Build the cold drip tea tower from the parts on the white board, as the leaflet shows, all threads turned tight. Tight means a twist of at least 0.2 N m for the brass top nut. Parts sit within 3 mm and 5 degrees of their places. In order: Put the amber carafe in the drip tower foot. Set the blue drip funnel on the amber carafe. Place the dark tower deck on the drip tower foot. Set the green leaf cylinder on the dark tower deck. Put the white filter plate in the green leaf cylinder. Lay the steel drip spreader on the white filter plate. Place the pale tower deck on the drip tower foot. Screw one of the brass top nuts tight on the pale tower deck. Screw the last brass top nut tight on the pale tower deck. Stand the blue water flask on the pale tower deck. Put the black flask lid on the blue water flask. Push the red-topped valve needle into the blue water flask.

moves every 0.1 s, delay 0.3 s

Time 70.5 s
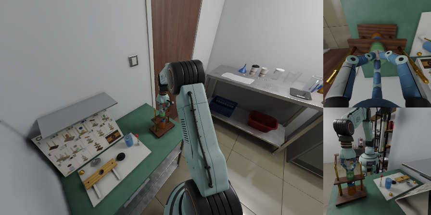C540 R502639408500600500402500479010t500488646i512507646m489506646e517538332

Rt500497500
Ri503501500
Rt500498501
Rt500498501i503501501
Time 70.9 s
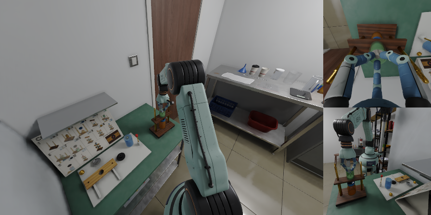C540 R502639408500600500402500479015t500485646i514508646m487508646e517538332

R500496500t500497501i503502501m498501500
R500492500
R501494500i500500501
hold
R500500500m499500501
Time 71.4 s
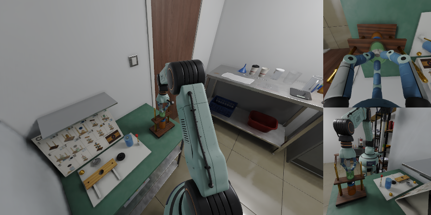C540 R502638408500600500402500479019t500483646i517509646m486508646e517537331

hold
R499498500t500494500i505503500m494503501
R500488500t500482500i515509500m485509500
R500475500t500480500i517510500m483510500
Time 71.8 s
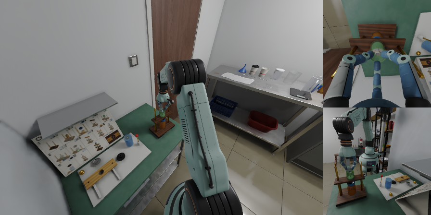C540 R502637408500600500402500479021t500482647i516509647m484509647e517537331

R498462498
R494454495
R485455489
R476464483
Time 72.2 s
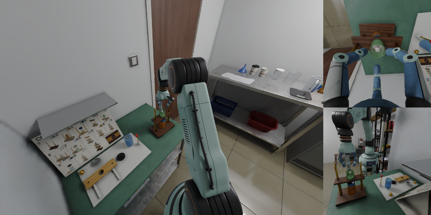C540 R502627407499600500402500479058t500462647i532518647m469518647e517534328

R466481477
R459498473499502500500
R456512471499504500500
R458520472500505500500
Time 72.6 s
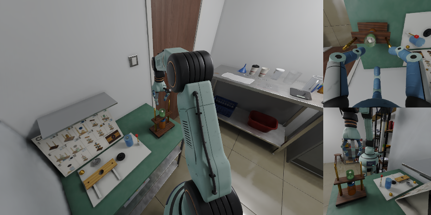C540 R492612401500600500402500479063t500460647i534519647m466519647e515528320

R460525473500507501500
R460528473499508501500
R461528474499507500500
R461528474500507500500
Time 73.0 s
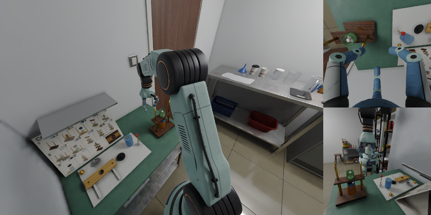C540 R473619389500600500401500487063t500460647i534520647m466519647e508527315

R461528473500507501500
R461528473500507501500
R461528473500507500500
R461528474500507500500
